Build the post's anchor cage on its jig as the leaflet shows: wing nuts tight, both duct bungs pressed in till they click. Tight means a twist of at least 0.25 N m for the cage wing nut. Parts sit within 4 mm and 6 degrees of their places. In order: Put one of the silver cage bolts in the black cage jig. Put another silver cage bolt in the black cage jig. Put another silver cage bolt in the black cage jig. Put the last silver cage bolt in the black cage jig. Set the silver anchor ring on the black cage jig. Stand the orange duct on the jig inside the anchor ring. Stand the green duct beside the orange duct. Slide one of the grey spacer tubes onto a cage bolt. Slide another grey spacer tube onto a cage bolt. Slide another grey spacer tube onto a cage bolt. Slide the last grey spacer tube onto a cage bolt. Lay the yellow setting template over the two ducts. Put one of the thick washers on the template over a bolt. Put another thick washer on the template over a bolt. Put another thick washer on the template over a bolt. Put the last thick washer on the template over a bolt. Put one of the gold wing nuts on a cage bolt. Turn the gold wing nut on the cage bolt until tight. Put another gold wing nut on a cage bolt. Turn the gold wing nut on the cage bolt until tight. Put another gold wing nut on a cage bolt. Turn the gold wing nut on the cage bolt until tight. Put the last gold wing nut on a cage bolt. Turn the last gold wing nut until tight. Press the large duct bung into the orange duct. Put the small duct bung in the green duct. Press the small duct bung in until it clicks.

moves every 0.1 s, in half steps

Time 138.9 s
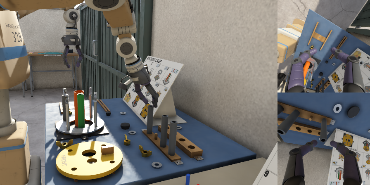C514 R508560451537588529439500579035t500474646i500526646e476473383 L413537534500600500560500580037t500528646i500473646e372450564

R497530497
R497518497
R499508499
hold
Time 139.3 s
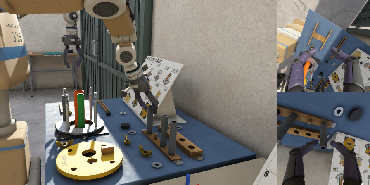C514 R508565451538588529439500579035t500474646i500526646e476476384 L413537534500600500560500580037t500528646i500473646e372450564

hold
R498498496
hold
hold
Rt500505500i500496501
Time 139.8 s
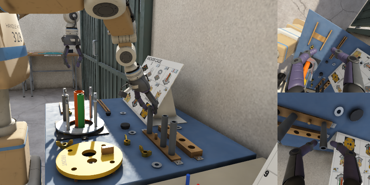C514 R508565451537588529439500579035t500474646i500526646e476476383 L413537534500600500560500580037t500528646i500473646e372450564

hold
Rt500506500i500495500
Rt500506500i500494500
Rt500505500i500494500
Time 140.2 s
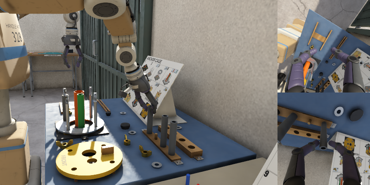C514 R508565451537588529439500579023t500481646i500521647e476476383 L413537534500600500560500580037t500528646i500473646e372450564

Rt500506500i500494500
Rt500506500i500494500
Rt500505498i500492497
Rt500512494i500480491
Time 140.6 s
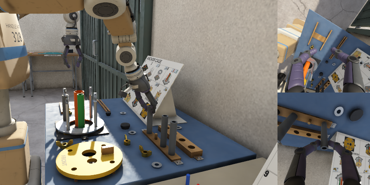C514 R508565451538588529439500579017t500485647i500518648e476476383 L413537534500600500560500580037t500528646i500473646e372450564

Rt500519490i500469484
R499494499t500521489i500469483
R499476499t500521490i500468484e498480506
R497456497i500468483e497470500
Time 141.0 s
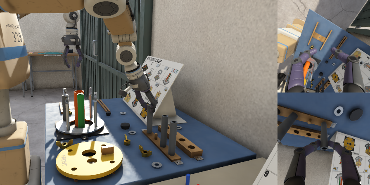C514 R508563451537588529439500579014t500486645i500516647e476475384 L413537534500600500560500580037t500528646i500473646e372450564

R497442497e497468497
R494438500500498500500e494462498
R476440509500494500500e493464505
R454444518499490501500
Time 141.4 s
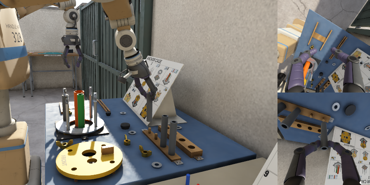C514 R506551452537588530438500578014t500486645i500516647e475466382 L413537534500600500560500580037t500528646i500473646e372451564

R429442528499484501500
R410440538500478500500
R401442543500474500500
R396444545500474500500
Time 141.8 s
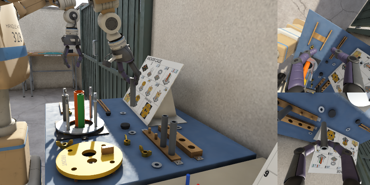C514 R489539460532588535426500568014t500486645i500516647e472458386 L413537534500600500560500580037t500528646i500473646e372450564

R398448543500472500500e475460537
R398452543500472500500e471460539
R395452546499472501500
R396456545499474501500
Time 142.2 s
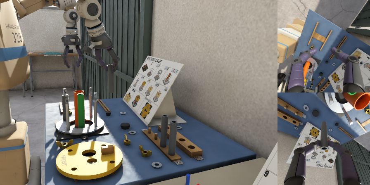C514 R466529471525588540414501552014t500486645i500516647e465449395 L413537534500600500560500580037t500528646i500473646e372451564

R406464540501478501500
R416474535501482501500
R435488525501488501500
R460500515500492500500
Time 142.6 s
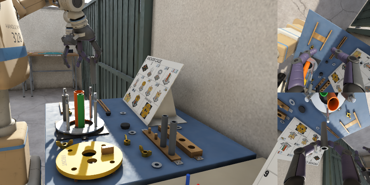C514 R448524479519588543408500540014t500486645i500516647e459445404 L413537534500600500560500580037t500528646i500473646e372451564

R479502506
R492500501
R497498497501500501500
hold
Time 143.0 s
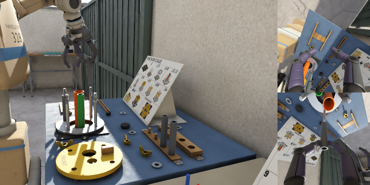C514 R446525480518588543408500538014t500486645i500516647e458446406 L413537534500600500560500580037t500528646i500473646e372451564

hold
hold
R501510496500500503500
R502522494502500504500
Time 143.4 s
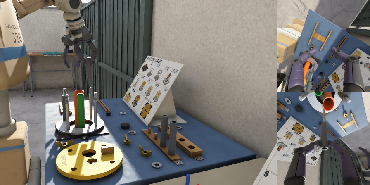C514 R446525480517588543408499538014t500486645i500516647e459447405 L413537534500600500560500580037t500528646i500473646e372451564

R502526494502500504500
R500526494
R498536496
R497550497e508530515
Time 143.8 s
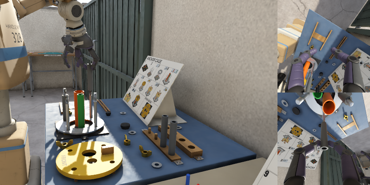C514 R446533479516588544408497538014t500486645i500516647e461452406 L413537534500600500560500580037t500528646i500473646e372451564

R499562499e508536518
R498570496
R498572496
R498570496
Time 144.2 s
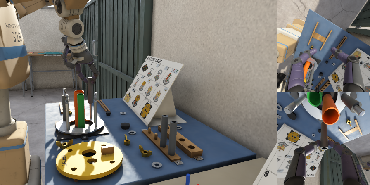C514 R446547479516589544408498538014t500486645i500516647e463461410 L413537534500600500560500580037t500528646i500473646e372450564

R498568496
R498560496
R498546496
R500530497
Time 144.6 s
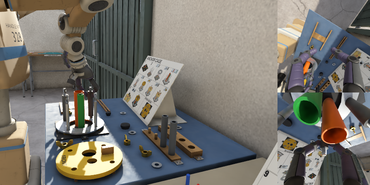C514 R446561479516588544408498538014t500486645i500516647e465471412 L413537534500600500560500580037t500528646i500473646e372450564

R497512497
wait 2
R500498497
Rt500515493i500475488
Rt500505498i500491497
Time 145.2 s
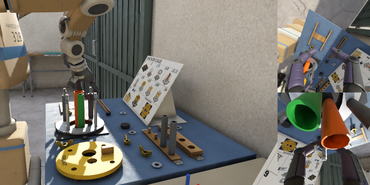C514 R446563479516588544408498538014t500485645i500516647e465473412 L413537534500600500560500580037t500528646i500473646e372450564

Rt500499500i500501500
Rt500497500i500503500
Rt500496500i500505500
Rt500490500i500509500
Ri500507500
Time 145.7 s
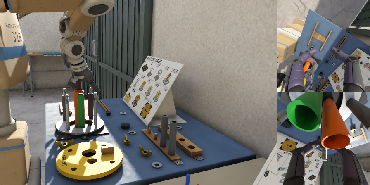C514 R446563479516588544408498538026t500479646i500522647e465473412 L413537534500600500560500580037t500528646i500473646e372450564

Rt500495500i500504500
hold
hold
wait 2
R499472499
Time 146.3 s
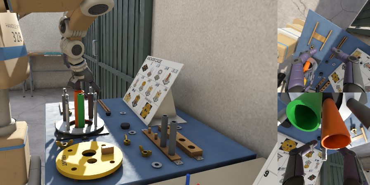C514 R446562479516588544408497538035t500474646i500526647e465473412 L413537534500600500560500580037t500528646i500473646e372450564

R499446499e495454493
R498428496
R500424494
R513438485500506500500
